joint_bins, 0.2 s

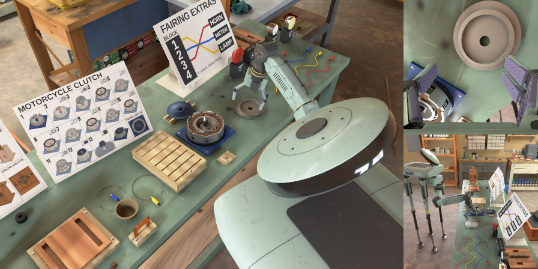R joints 68 94 -68 70 95 -104 -134, 761 -301 893, 13 15 -98, -64 -74 -20, 103. Torso joints 548. Base. Camera -126 379 1837, 62 -32 -72, -47 -88 -1

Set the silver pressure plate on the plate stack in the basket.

111 139 108 99 120 124 112 252 126 128 128 128
